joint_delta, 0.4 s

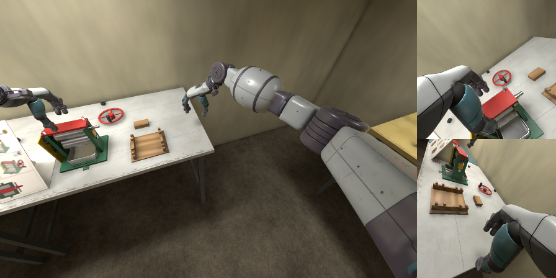R joints 88 18 -72 63 89 -57 -34, 860 66 119, 1 5 -100, 35 94 5, 70, tips 21 13 153, 34 103 155, 9 103 154. L joints 63 87 -48 106 61 -54 42, 665 591 236, 6 0 -100, -97 -25 -6, 72, tips 21 -12 153, 34 -104 155, 9 -104 154. Torso joints 510. Base. Head 0 48. Camera 175 1 659, 67 0 -74, 0 -100 0

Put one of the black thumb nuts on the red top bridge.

R509490484480509495488501t500500500i500500500m500501500 L455610455570579748398499t500500500m500501500 B500500500
